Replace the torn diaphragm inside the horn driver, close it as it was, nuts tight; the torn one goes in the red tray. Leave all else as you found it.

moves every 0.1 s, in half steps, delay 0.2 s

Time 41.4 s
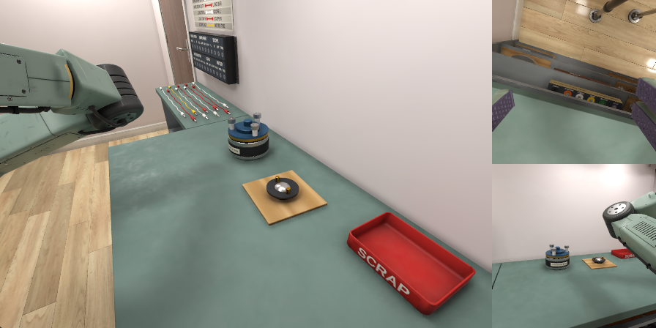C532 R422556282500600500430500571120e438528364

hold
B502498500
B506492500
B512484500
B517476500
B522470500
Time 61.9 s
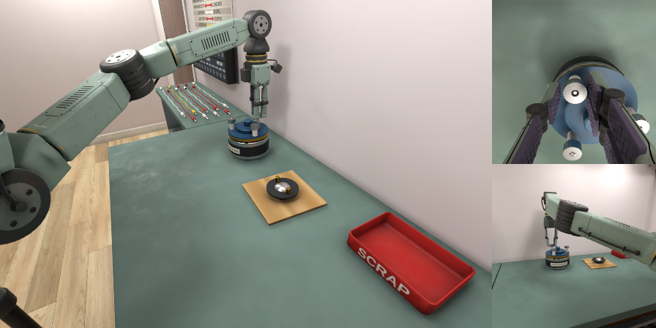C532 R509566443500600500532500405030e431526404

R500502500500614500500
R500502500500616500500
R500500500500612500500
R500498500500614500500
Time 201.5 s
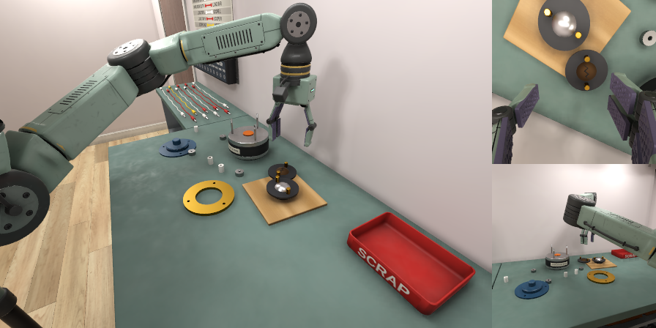C532 R528566391500600500413500549077e440521398

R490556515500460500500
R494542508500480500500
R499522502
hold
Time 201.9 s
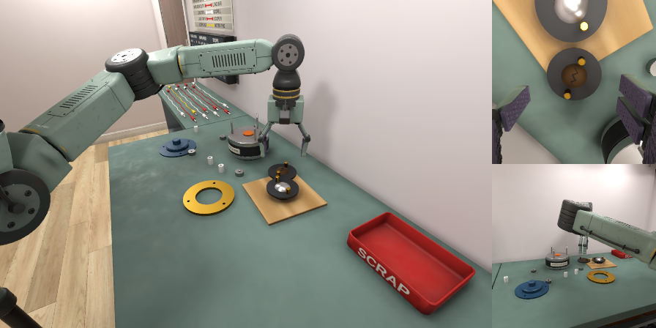C532 R525579396500600500401500515094e435526402

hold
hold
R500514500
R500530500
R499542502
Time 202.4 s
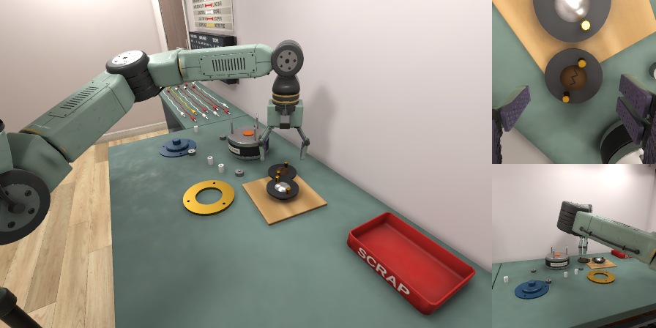C532 R525581396500600500401500514094e435527402

R500542500
R500536500
R500530500
R500520500
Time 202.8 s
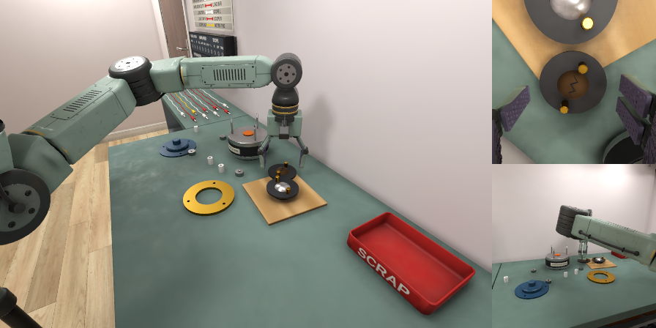C532 R525588396500600500401500515094e435531403

hold
hold
R500498500500500500480
hold
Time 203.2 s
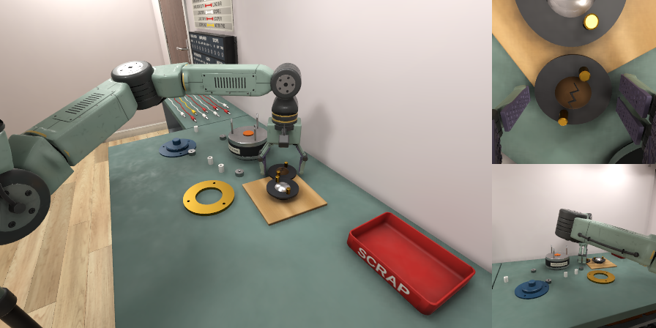C532 R525593396500600500401500514094e435533404

hold
hold
hold
hold
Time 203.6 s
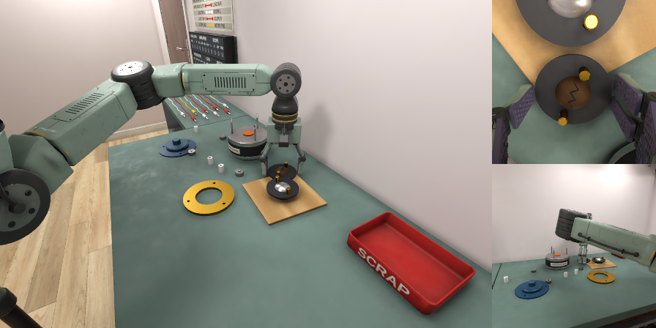C532 R525593396500600500401500514081e435533404

hold
hold
R500474500
R502444497
R510418485500504500500
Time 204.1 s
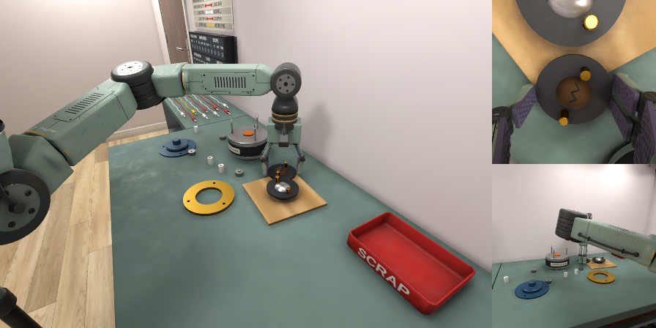C532 R525592396500600500401500514080e435533404

R520416470500508500500
R538436443500512500500
R552468422499516502500
R561490408499520502500
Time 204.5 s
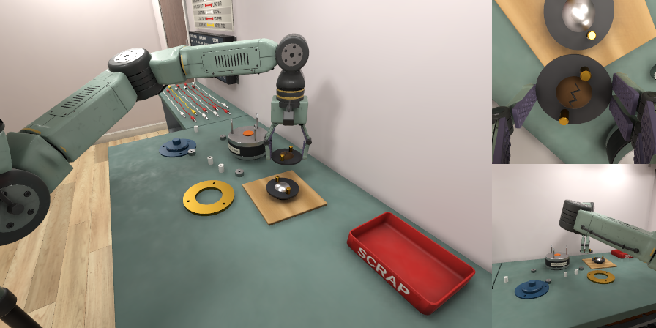C532 R528576392500600500402500518080e437526401

R563498405500522500500
R563500405501524498500
R562500407501524498500
R561500404498526499500
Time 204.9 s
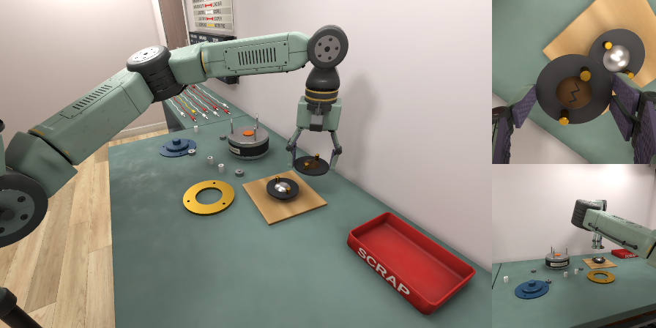C532 R541573372499600500406499533080e452524393

R562500402498526499500
R564500403501526498500
R561500408501524498500
R560500410499522497500
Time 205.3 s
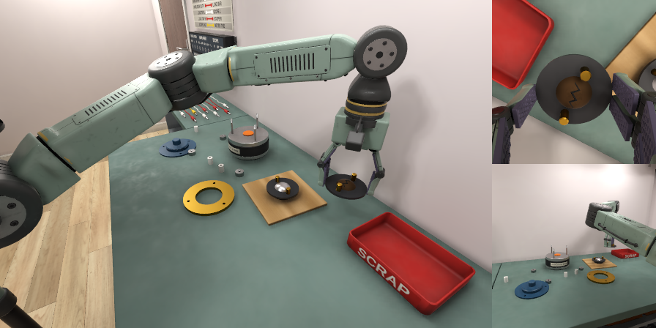C532 R554573351499600500414499550080e467526380

R560502410499520497500
R554514418501518498500
R545530432501514498500
R530542455500508500500
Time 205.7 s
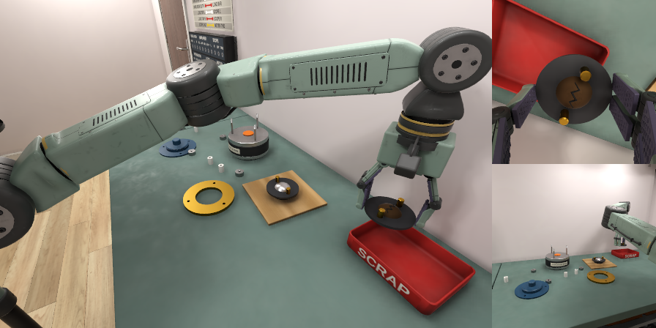C532 R565574334499600500422500562080e481528363

R514542478498504499500
R506528494
hold
hold
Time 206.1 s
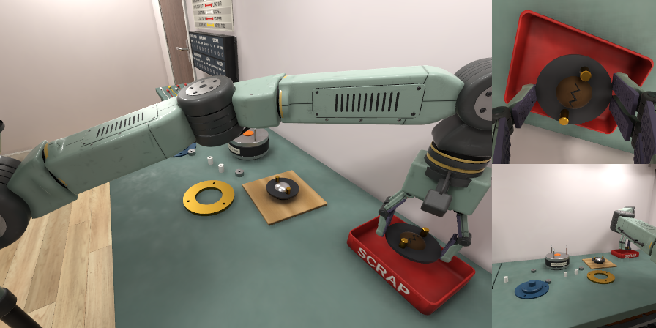C532 R572581324499600500426500568080e487532352

hold
R499514502
R500530500
R500540500
R500540500
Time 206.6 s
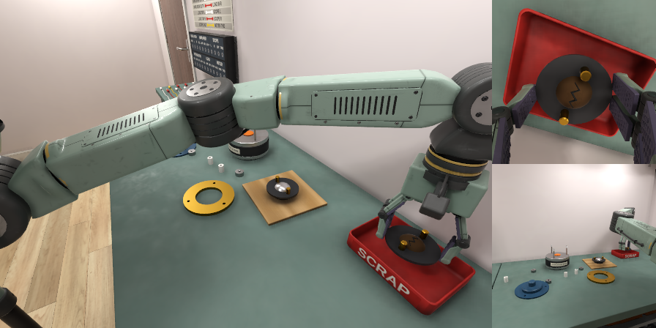C532 R572582324500600499426500568080e487533353

R500534500
R500530500
R500518500
R500506500502502501512
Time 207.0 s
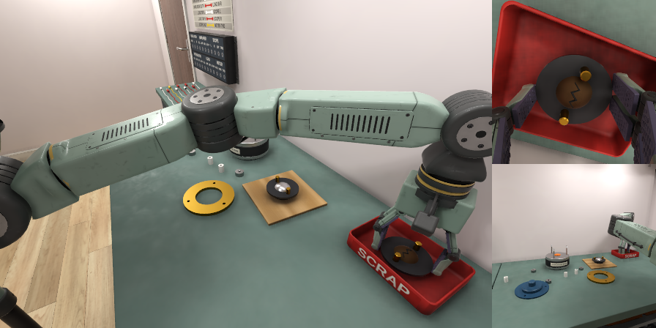C532 R572591324500600499426500568080e487537355

hold
R500500500500500500500
hold
hold
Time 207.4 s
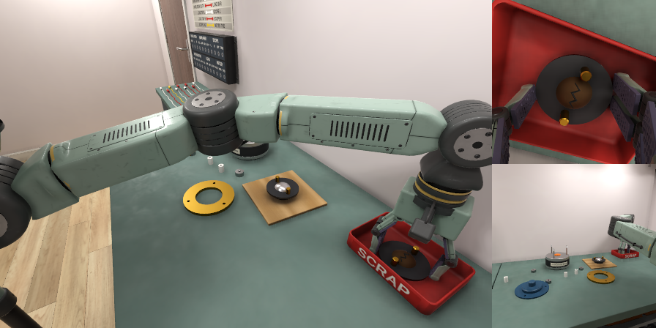C532 R572594324499600500427499568085e487538354

hold
R500474500
R499444502
R493416507501494498500
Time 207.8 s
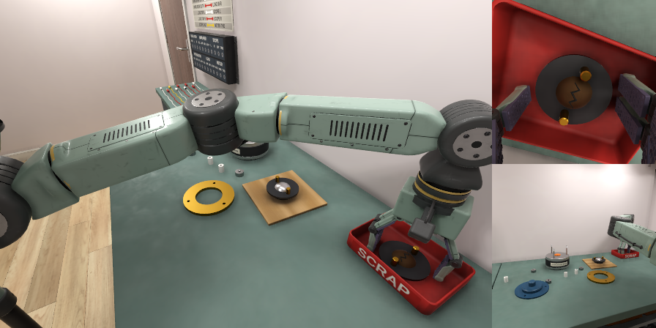C532 R572594324500600500427500568093e487538355

R482412517500488500500
R459428540500474500500
R437454562500458500500
R423480576500446500500
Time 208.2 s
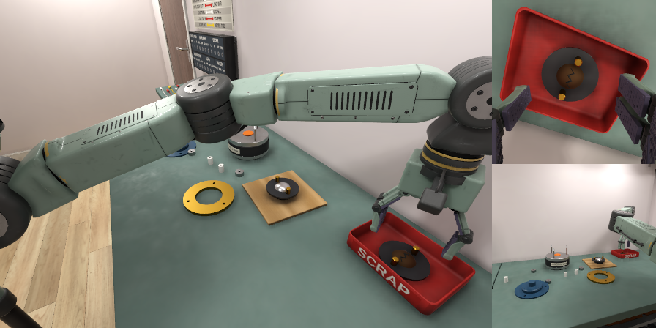C532 R570579325500600500424500565093e486531355

R418494580499438502500e425472595
R417500582499434502500
R418502580499434502500
R416502583499430502500
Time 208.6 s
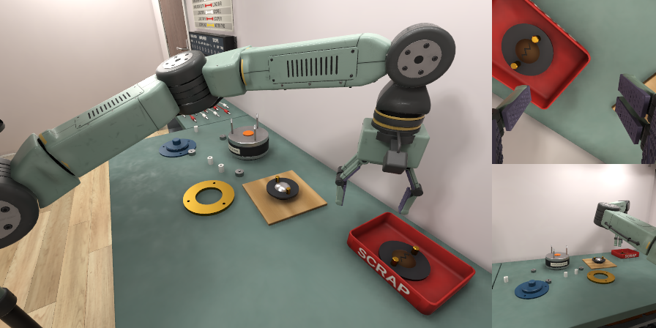C532 R555572340501600500406501533093e472524374

R417502582499432502500
R424502575499442502500e420498555
R430502569499448502500e428514551
R439508560499458502500e436514542
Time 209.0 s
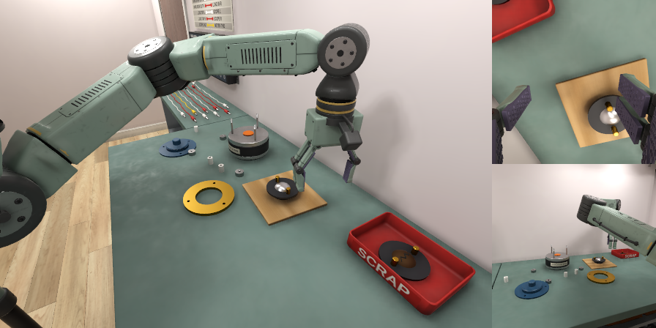C532 R540572355501600500400501491093e454519389

R446514553499468502500
R460524538501478503500
R477532523501486503500
R491524511500492500500
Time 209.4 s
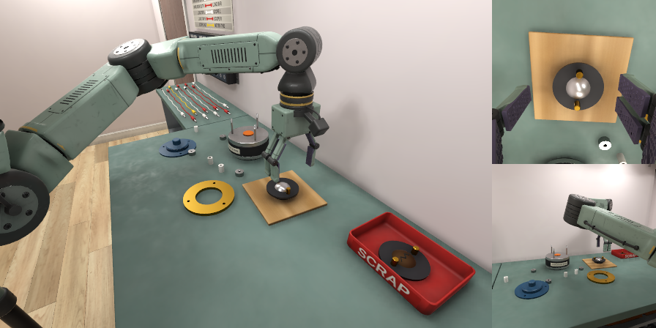C532 R525574370501600500411501454093e439521399

R498508503500498500500
hold
R500500500
R500504500
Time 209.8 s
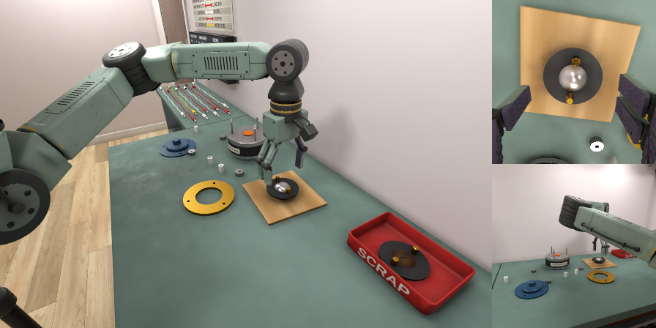C532 R522578373500600500414500448093e435523401

R500514500
R502528501
R502536501
R500538500
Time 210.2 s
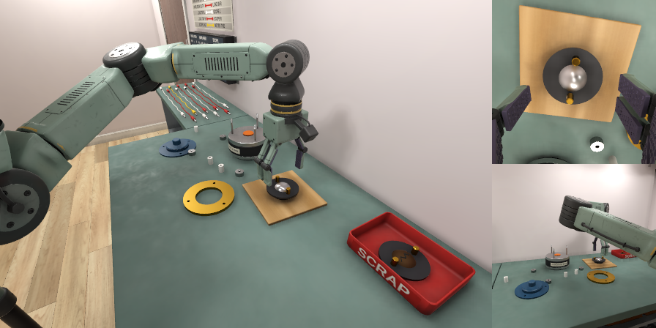C532 R522579374500600500414500449093e436523401

R500536500
R500528500
R500516500
hold
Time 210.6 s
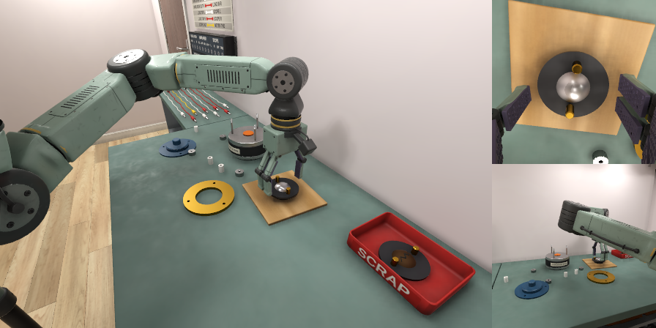C532 R522587374500600500414500449093e436527402

hold
R500500500500502500483
hold
R500500500500500500500
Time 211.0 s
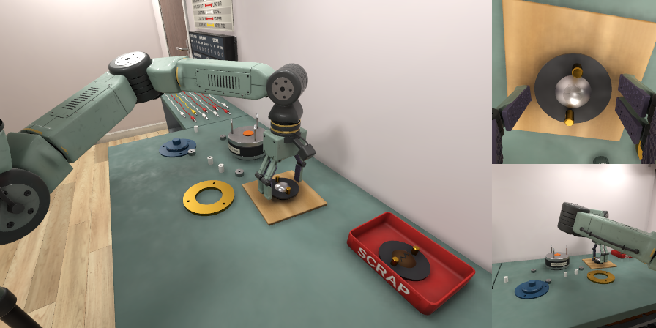C532 R522589374500600500414500449093e436528402

hold
hold
hold
hold
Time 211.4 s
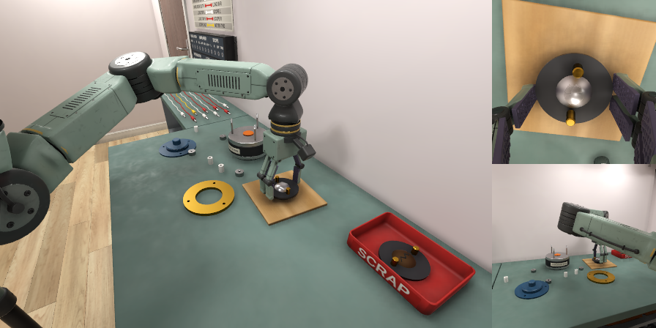C532 R522589374500600500414500449081e436528402

hold
R500474500
R499448502
R496420509
R493406522
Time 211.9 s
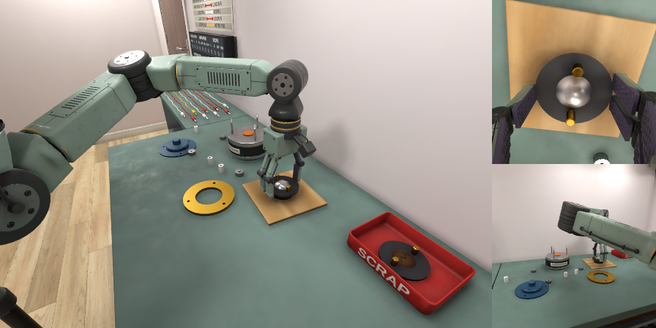C532 R522587374500600500414500449081e436527402

R486404543
R478416562
R470440581
R466462591
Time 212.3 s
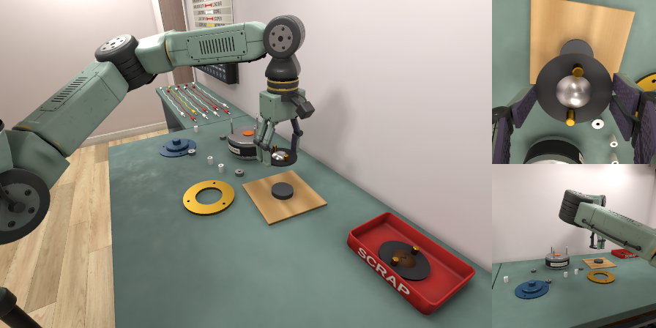C532 R520567380500600500414500449081e433519400

R464480601
R465492604
R463500603
R462500604
